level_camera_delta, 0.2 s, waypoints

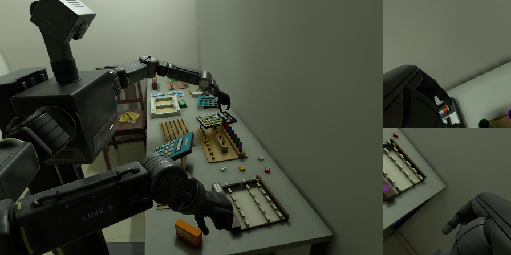R 20 428 368, 0 100 0, 93 0 37, 14, tips 13 21 105, 13 58 106, 6 36 62, -8 33 55, -18 33 50. L 145 527 1239, 3 100 -8, -91 0 -41, 16, tips 13 -19 105, 13 -59 106, 5 -36 63, -8 -34 55, -18 -33 50. Base. Camera 640, -3 45 89, 100 7 0

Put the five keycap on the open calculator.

R500500500500500500499t500500500i500500500m500500500r500500499l500500500 L521478439501494500501t500500500i500500500m500500500r500500500l500500500 B500500500
